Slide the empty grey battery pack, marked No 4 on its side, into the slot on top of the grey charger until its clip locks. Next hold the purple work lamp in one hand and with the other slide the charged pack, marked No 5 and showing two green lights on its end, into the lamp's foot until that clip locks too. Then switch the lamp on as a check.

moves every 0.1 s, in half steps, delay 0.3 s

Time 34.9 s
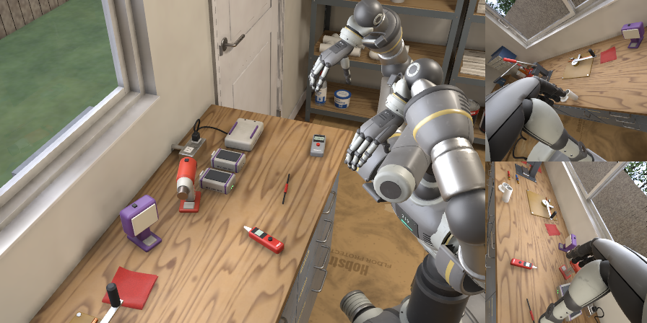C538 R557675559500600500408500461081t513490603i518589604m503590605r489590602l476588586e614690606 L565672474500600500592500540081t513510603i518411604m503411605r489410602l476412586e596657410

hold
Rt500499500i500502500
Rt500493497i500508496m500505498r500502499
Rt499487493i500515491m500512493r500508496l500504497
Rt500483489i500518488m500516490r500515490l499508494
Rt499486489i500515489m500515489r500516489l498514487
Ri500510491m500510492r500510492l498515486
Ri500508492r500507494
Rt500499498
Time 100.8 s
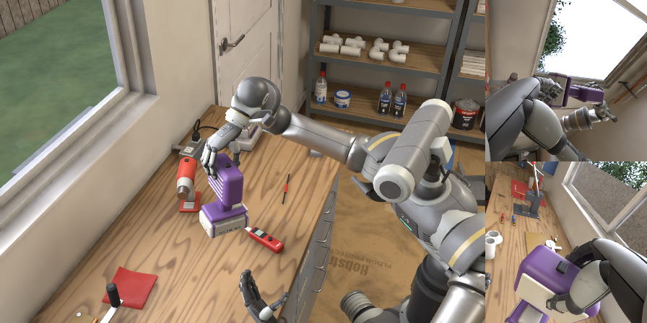C538 R483696494502597476412490454043t513509605i518565605m504565606r490565602l478564591e520710570 L508747448529413540584503446081t512517599i518404600m503403601r489403598l476405581e581760387

R431522573499536498500
R429526568499538498500
R428530560499538498500e502504506
R430534553501538497500e498504501 Le497496499
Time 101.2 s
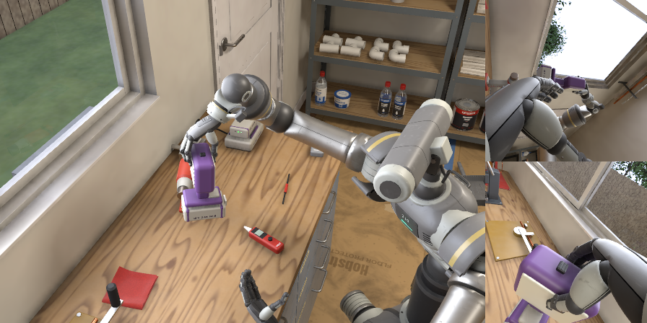C538 R468700511498597475403492479043t513509605i518565605m504565606r490565602l478564591e523713577 L508747448529413540584503446081t512517599i518404600m503403601r489403598l476405581e581760387

R429538546501538497500e494508489
R428546536499536498500e490510482
R426554526499536498500 L502502499
R425560516501538497500
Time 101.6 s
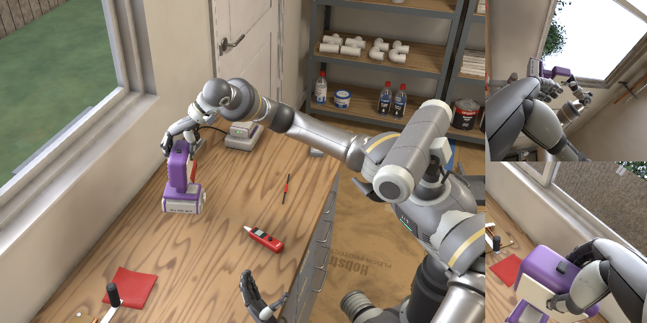C538 R451708524493597477400494507043t513509605i518565605m504565606r490565602l478564591e523715578 L508747448529413540584503446081t512517599i518404600m503403601r489403598l476405581e581760387

R427562509501538497500
R430562506500536500500t503548481l500497500
R436560504500532500500
R443558501500530500500
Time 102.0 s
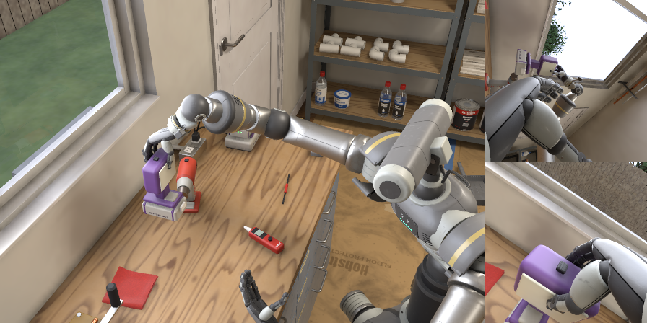C538 R437719531490597479405497531043t512509605i518565605m504565606r490565602l478564591e519717572 L508747448529413540584503446081t512517599i518404600m503403601r489403598l476405581e581760387

R455552499500522500500
R470546498500516500500
R487538498 L503498501
R497530499
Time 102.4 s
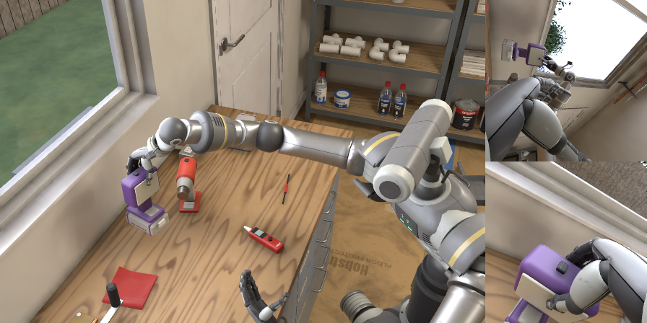C538 R420735533486597483418498557043t513509605i518565605m504565606r490565602l478564591e514720560 L508747448529413540584503446081t512517599i518404600m503403601r489403598l476405581e581759387

R502512499500500500500
hold
hold
Rt504548481
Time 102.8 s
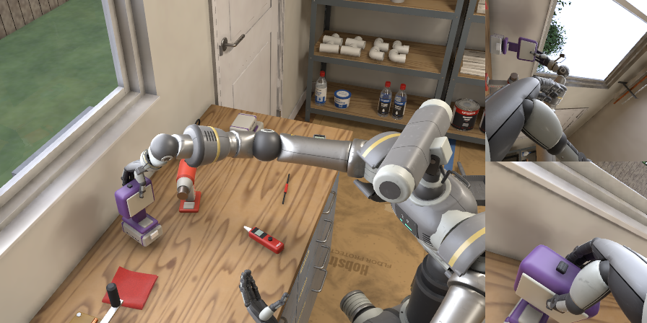C538 R416745533484597484422498562043t513509605i518565605m504565606r490565602l478564591e513723556 L508747448529413540584503446081t512517599i518404600m503403601r489403598l476405581e581759387

hold
hold
hold
R502492499
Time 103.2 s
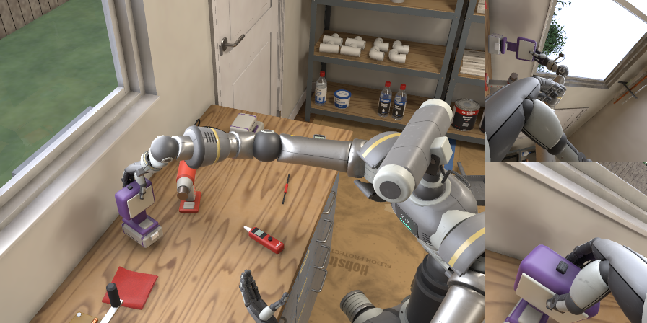C538 R416746533485597484422498562043t513509605i518565605m504565606r490565602l478564591e513724556 L508747448529413540584503446081t512517599i518404600m503403601r489403598l476405581e581759387

hold
hold
hold
R504508501e503500508
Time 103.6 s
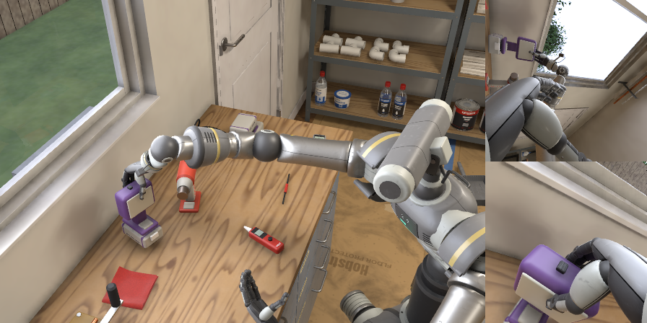C538 R416746533485597484422498562043t513509605i518565605m504565606r490565602l478564591e513724555 L508747448529413540584503446081t512517599i518404600m503403601r489403598l476405581e581759387

R506522500497500499500e504508511
R504526501e503512508
R502518499e502510506
R502506499e501504504
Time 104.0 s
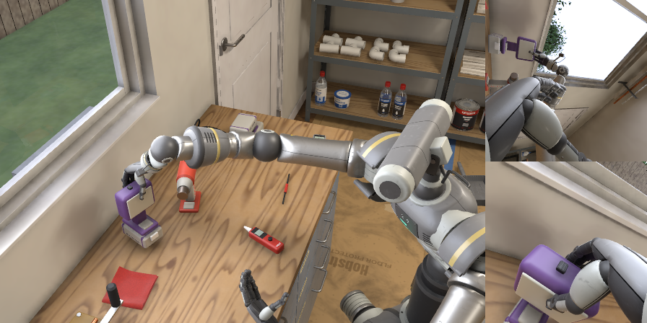C538 R416747532485597484422498562043t513509605i518565605m504565606r490565602l478564591e513724556 L508747448529413540584503446081t512517599i518404600m503403601r489403598l476405581e581759387

Re501500502
hold
hold
R502498499t502538489i499480495m500487496r500496499l500498500
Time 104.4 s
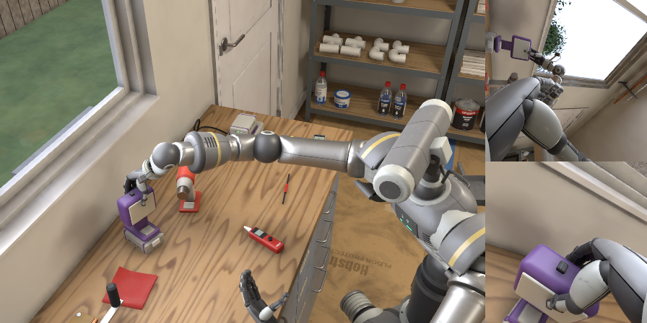C538 R416752532485597483422499562043t513509605i518565605m504565606r490565602l478564591e513726557 L508747448529413540584503446081t512517599i518404600m503403601r489403598l476405581e581760387

Rt500514499i499493499m500496499r500499500l500499500
Rt500499500i500501500m500501500r500501500l500501500
hold
Ri501501500m500501500r500501500l500501500
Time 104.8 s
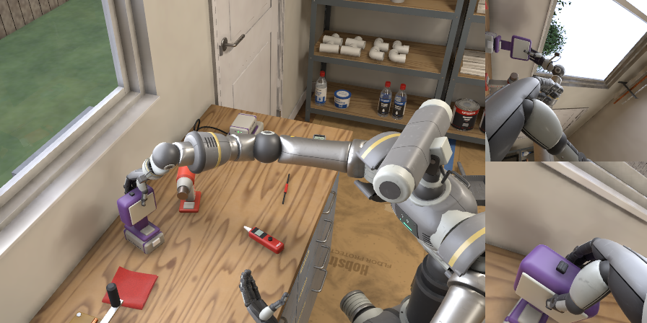C538 R416752532485597483422499562043t513509605i518565605m504565606r490565602l478564591e513726557 L508747448529413540584503446081t512517599i518404600m503403601r489403598l476405581e581760387

Rt500500499r500501500l500502500
Rt500498500i500502500m500503500r500503500l500503500
Rt500495500i500506500m500506500r500506500l500504500
Ri499510500m500508500r500509500l500509500
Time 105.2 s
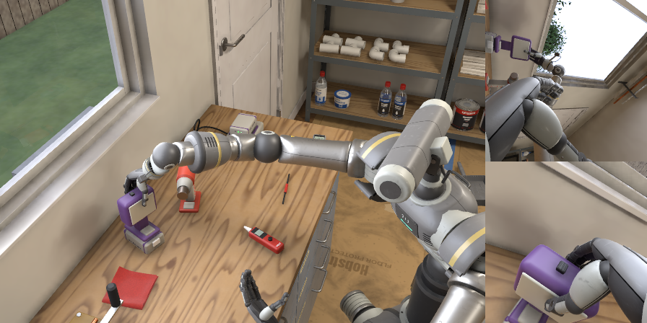C538 R417752532485597483422499562048t513506605i518568606m504567606r490566602l478565591e513726557 L508747448529413540584503446081t512517599i518404600m503403601r489403598l476405581e581760387

Rm500508500r500509500
Rt499499500i500504500m500504499r500505500
Rt499500500i500499500m500500499r500501500l499502499
Rt499501500r500499500
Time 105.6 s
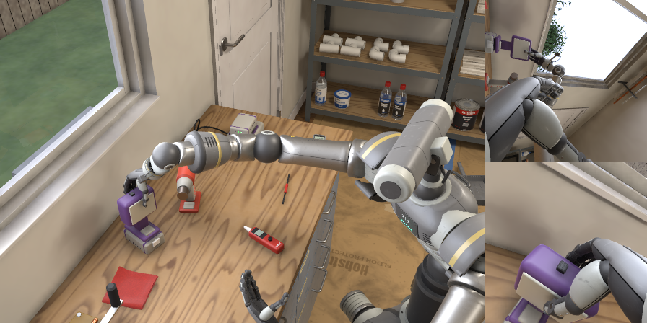C538 R417752532485597483422499562058t513502605i518574606m504573606r489572602l477572592e513726557 L508747448529413540584503446081t512517599i518404600m503403601r489403598l476405581e581760387

Rt500501500
Rt500501500
hold
hold
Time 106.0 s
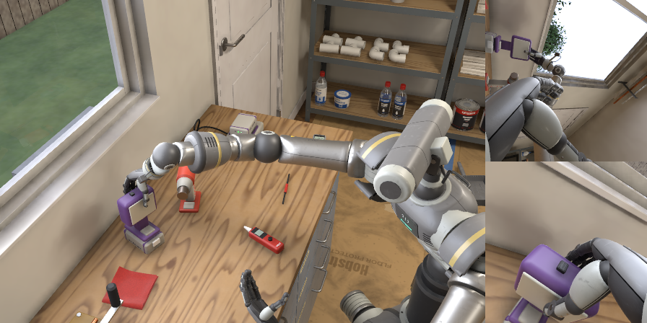C538 R417752532485597483422499562062t513502605i518577606m504576605r489577602l477576591e513726557 L508747448529413540584503446081t512517599i518404600m503403601r489403598l476405581e581760387

hold
hold
R498500501
hold
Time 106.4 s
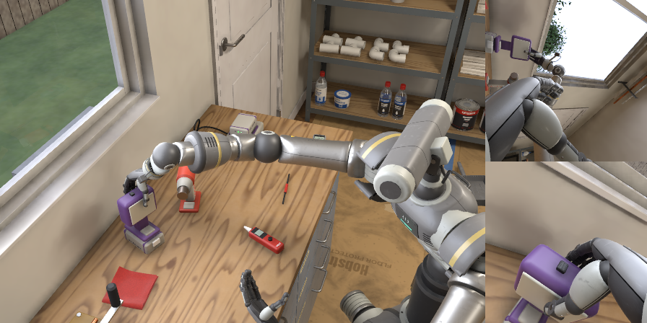C538 R417752532485597483422499562061t513502604i518576606m504576605r489576602l477575592e513726557 L508747448529413540584503446081t512517599i518404600m503403601r489403598l476405581e581760387

hold
hold
R503480503t500496500i500504500m500504500r500504500l499506498
R506460506t500493500i500507500m500508500r500507500l500506498
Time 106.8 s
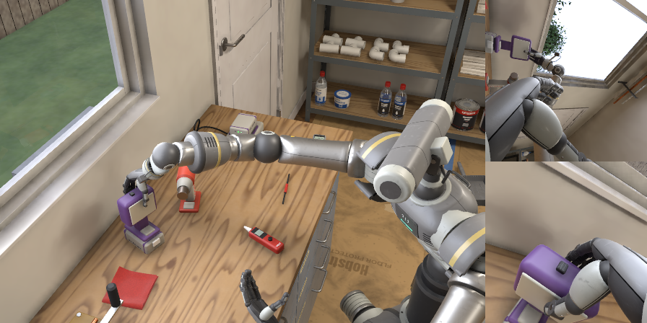C538 R416752532485597483422499562061t513503604i518576606m504576605r489576602l477575592e513726557 L508747448529413540584503446081t512517599i518404600m503403601r489403598l476405581e581760387

R510450509501492502500t500490500i500508500m500510500r500509500l500509496
R509454507503482503500t500492499i500507499m500509500r500507500l500507496
R506470506504472505500i500504499m500505500r500505500l499506497
R503488503505468507500l499504498
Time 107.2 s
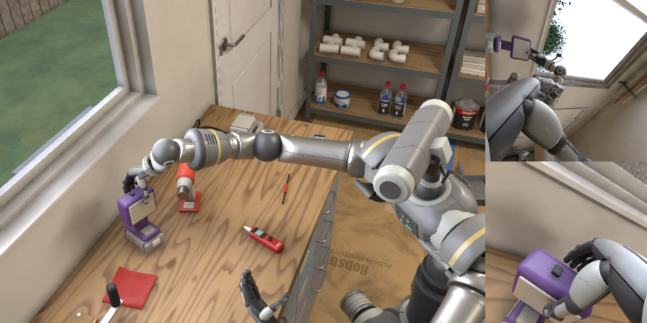C538 R417748533485597483422499563069t512499605i518580606m504580605r489580602l477579590e513725558 L508747448529413540584503446081t512517599i518404600m503403601r489403598l476405581e581760387

R503498501505466507500
R502498499505464507500
R500496500506464506500e513498525
R500498500506466506500
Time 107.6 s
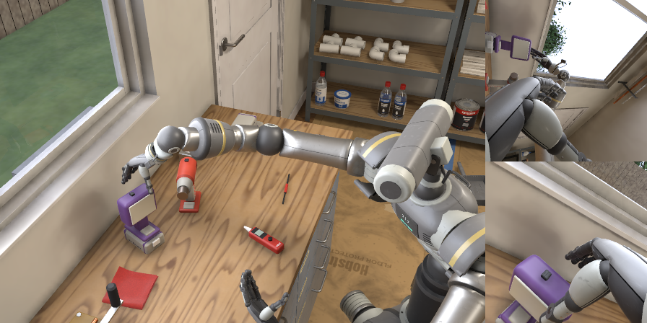C538 R418741534485597483413495550081t512491604i518586605m503588605r489588602l477585587e515724563 L508747448529413540584503446081t512517599i518404600m503403601r489403598l476405581e581760387

R501496502505466507500
R503498501505466507500
R503498501505466507500
R502498499505464507500
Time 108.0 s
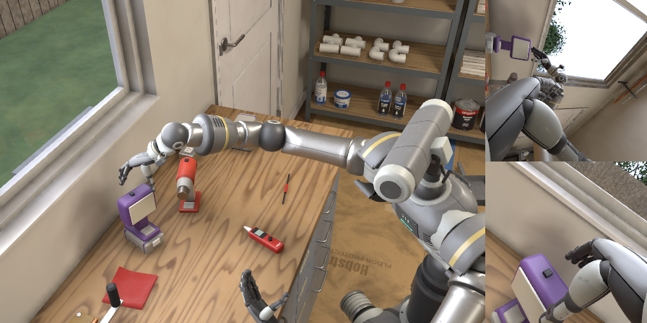C538 R419740534485597483403488522081t512491604i518586605m503588605r489588602l476587586e517724568 L508747448529413540584503446081t512517599i518404600m503403601r489403598l476405581e581759387

R501496502505464507500
R501496502505466507500
R503498501506466506500
R503498501506466506500
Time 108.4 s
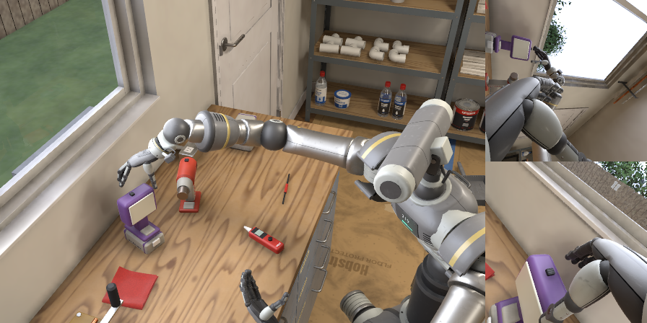C538 R419740534484597483402483495081t512491604i518586605m503588605r489588602l476587586e519725571 L508747448529413540584503446081t512517599i518404600m503403601r489403598l476405581e581760387

R500498500505466507500
R500498500505464507500
R502498499506464506500
R502498499506466506500
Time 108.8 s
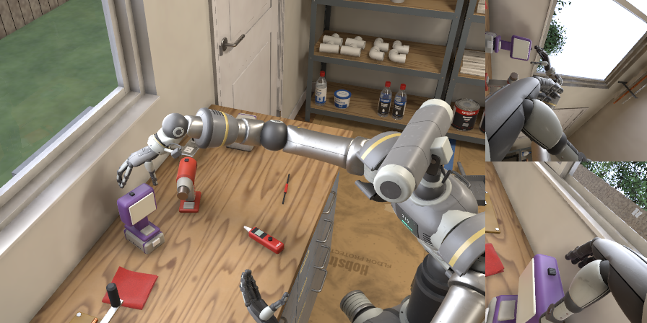C538 R419739534484597483407479470081t512491604i518586605m503588605r489588602l476587586e519726572 L508747448529413540584503446081t512517599i518404600m503403601r489403598l476405581e581760387

R503496501504470505500
R501498502504472505500
R500498500504476505500
R500500500503480503500
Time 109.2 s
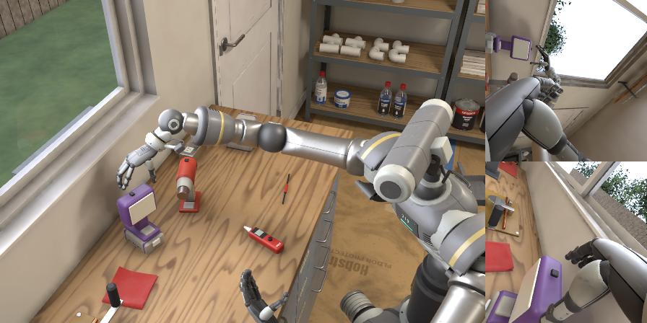C538 R420739534484597482419477446081t512491604i518586605m503588605r489588602l476587586e517726569 L508747448529413540584503446081t512517599i518404600m503403601r489403598l476405581e581760387

R502498499503484503500
R503498501503488503500
hold
hold
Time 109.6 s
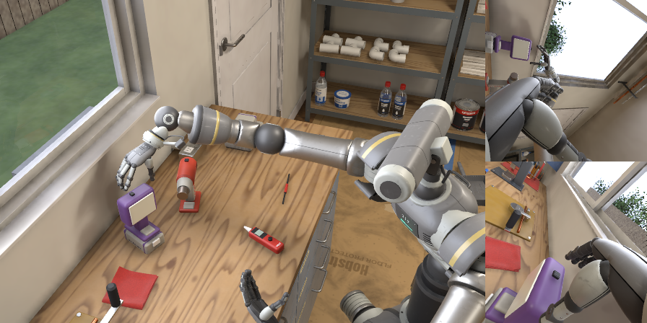C538 R420739535484597481431476432081t512491604i518586605m503588605r489588602l476587586e515724564 L508747448529413540584503446081t512517599i518404600m503403601r489403598l476405581e581760387

hold
R498516501
R498532501
R500538500
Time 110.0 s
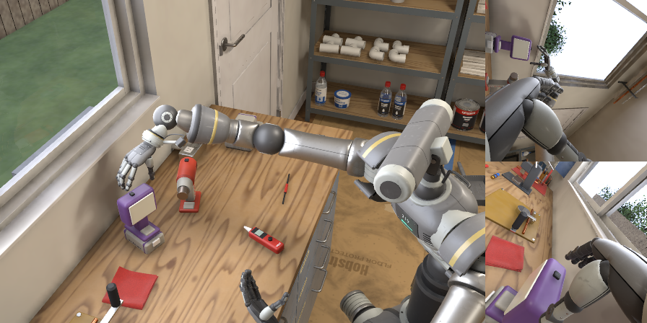C538 R420738535484597482436476428081t512491604i518586605m503588605r489588602l476587586e515723562 L508747448529413540584503446081t512517599i518404600m503403601r489403598l476405581e581760387

R500530500
R500518500
hold
hold
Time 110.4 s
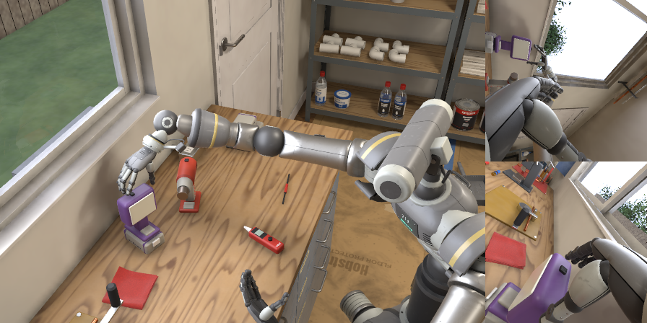C538 R420744535484597482435476428081t512491604i518586605m503588605r489588602l476587586e515726564 L508747448529413540584503446081t512517599i518404600m503403601r489403598l476405581e581760387

hold
R502498499t500507501i500498500m500496500r500497500l500498501
R503498501t500510501i500495500m500493500r500493500l500495503
R503500503t500512501i500492500m500490500r500491500l500493504
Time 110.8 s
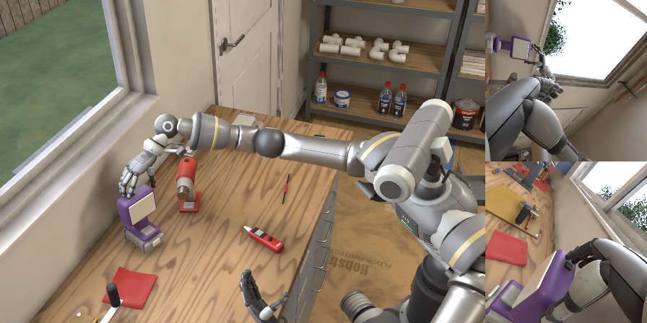C538 R420746535484597482435476428081t512491604i518586605m503588605r489588602l476587586e515727564 L508747448529413540584503446081t512517599i518404600m503403601r489403598l476405581e581759387

R504500505t500499500i500499499m500494500r500490500
R504498505t501517501i500495501m500498500r500499500l500498501
R504498505t502536497i499486502m500493500
R503498503t503550490i499476502m500488500l500502499
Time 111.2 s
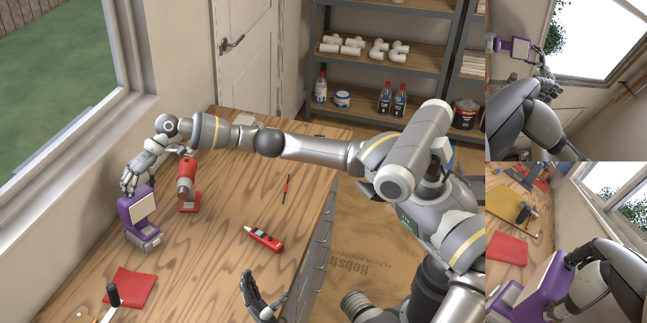C538 R420746535484597482435476428071t512498604i518582607m504581605r489581602l476582589e516728565 L508747448529413540584503446081t512517599i518404600m503403601r489403598l476405581e581759387

R503496503t503543490i499475501m500485499
R501500504t504537485i499469495m500478496r500498500l500499500
R501498504t503531489i499475496m500482498r500494500l500497501
Rt502523494i499482498m500486499r500491500l500494501
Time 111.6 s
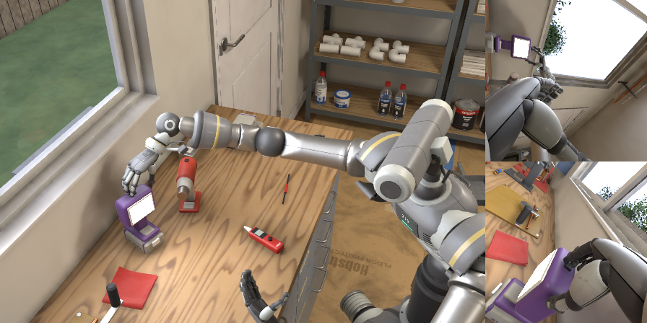C538 R421745536484597482435476428053t513513605i518579607m503579605r489580602l477580590e516728566 L508747448529413540584503446081t512517599i518404600m503403601r489403598l476405581e581759387

Rt501516497i499489499m500490500r500490500l499493500
Rt501511499i499493500m500492500
Rt501508499i500495500m500494500
Rt501507499i500497500
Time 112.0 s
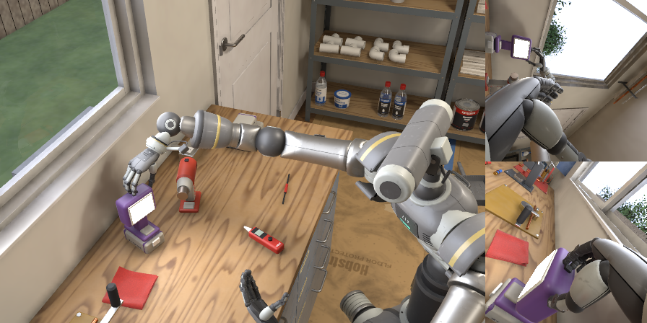C538 R421745536483597482436475428052t512511605i518574606m503575605r489574602l478573592e517728567 L508747448529413540584503446081t512517599i518404600m503403601r489403598l476405581e581760387

Rt501506500i500498500m500496500
Rt500504500i500499500m500497500
Rt500502500m500499500
Rt500501500i500501500m500501500
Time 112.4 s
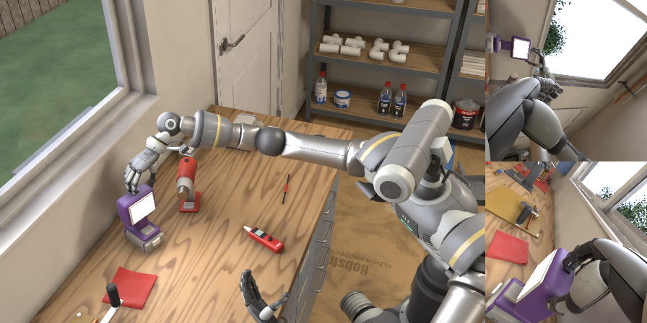C538 R422745537483597482435475428053t512508605i518573606m503574605r489568602l477569591e517728567 L508747448529413540584503446081t512517599i518404600m503403601r489403598l476405581e581759387

Rt500501500m500502500r500501500l500501500
Rt500501500i500502500r500502500
Rt500499500i500502500m500502500l500502500
Rt500498500i500504500m500504500r500504500l500503500
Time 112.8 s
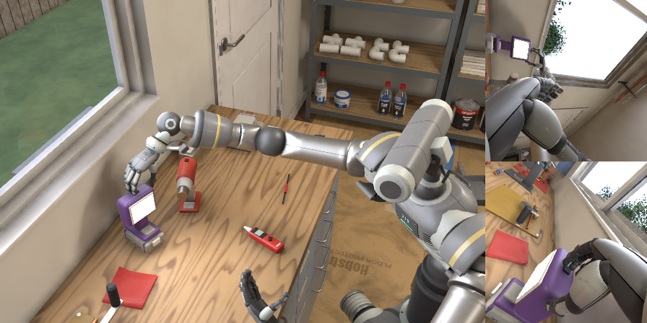C538 R422745537484597482435476428055t512506605i518574606m503574605r489568602l477569591e517728567 L508747448529413540584503446081t512517599i518404600m503403601r489403598l476405581e581759387

Rt500492500i500507500m500507500r500509500l501506500
Rt500488499i500509499m500509500r500513500l501509498
Rt500492500i500507499m500506500r500511500l500508497
Rm500502500l499506497
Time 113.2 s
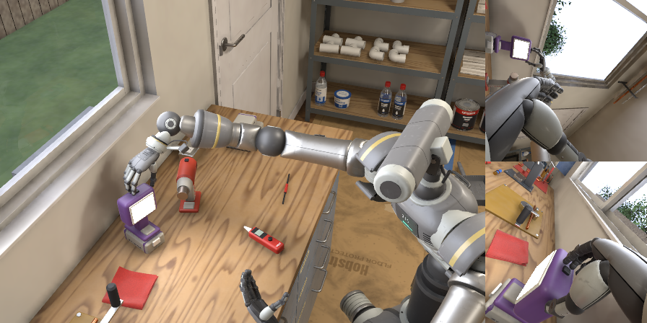C538 R422745536484597482435476428060t512504605i518576606m503577605r489570602l477572591e517728567 L508747448529413540584503446081t512517599i518404600m503403601r489403598l476405581e581760387

Rt500501500i500501500
R500498500i500498500m500499500
R500486500
R500468500
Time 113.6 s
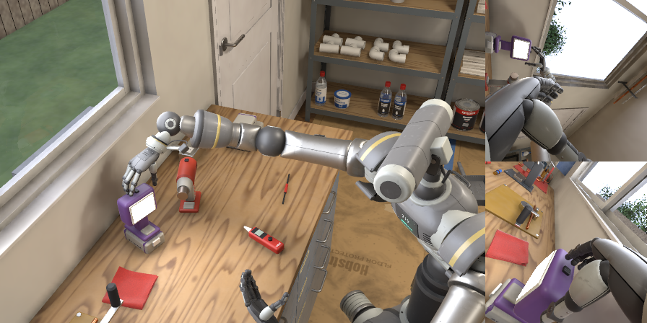C538 R422745536484597482435476428079t512494604i518585605m503585605r489583602l478579590e517728567 L508747448529413540584503446081t512517599i518404600m503403601r489403598l476405581e581760387

R500446500e496462489
R502434499e493452486
R502430499
R500438500
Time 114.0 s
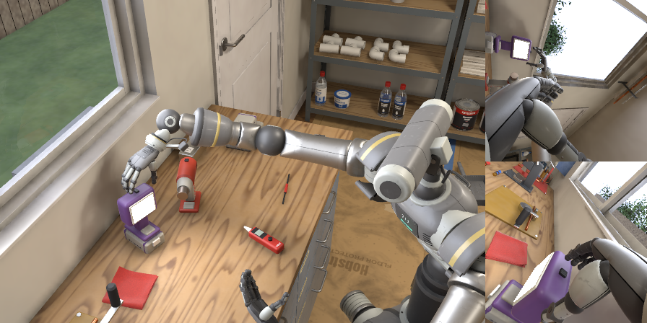C538 R421743536484597482435476428076t512495604i518584605m503584605r489584602l477581589e516726566 L508747448529413540584503446081t512517599i518404600m503403601r489403598l476405581e581760387

R497450499
R500462500
R500478500
hold
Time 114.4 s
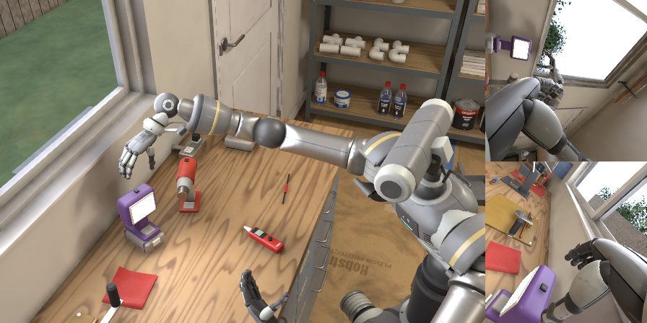C538 R422728536484597482435476428076t512495604i518584605m503584605r489584602l477581589e515716562 L508747448529413540584503446081t512517599i518404600m503403601r489403598l476405581e581759387

R500500500
hold
hold
hold
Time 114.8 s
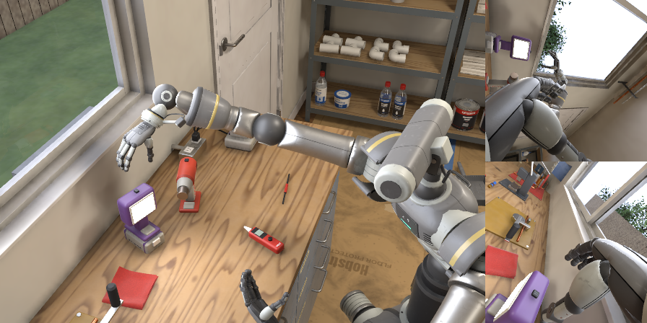C538 R422723536484597482435476428076t512495604i518584605m503584605r489584602l477581589e515712559 L508747448529413540584503446081t512517599i518404600m503403601r489403598l476405581e581759387

hold
hold
hold
hold
